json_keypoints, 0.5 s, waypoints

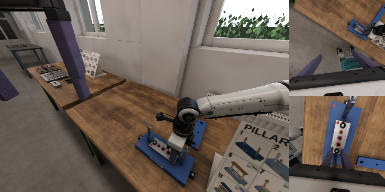R 398 -137 60, 0 0 -100, 81 -59 0, 31. L 328 178 429, 0 0 -100, 0 -100 0, 128. Base. Camera 159 -2 528, 84 -2 -55, -2 -100 0
{"right": {"points": [398.1, -137.6, 179.9, 377.3, -122.6, 60.0, 418.2, -152.2, 59.9]}, "left": {"points": [327.6, 178.3, 549.0, 327.6, 104.2, 429.1, 327.6, 252.2, 429.0]}, "base": [0.0, 0.0, 0.000]}

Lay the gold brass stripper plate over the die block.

{"right": {"points": [397.9, -137.6, 204.0, 377.7, -123.0, 84.0, 417.8, -152.0, 83.9]}}
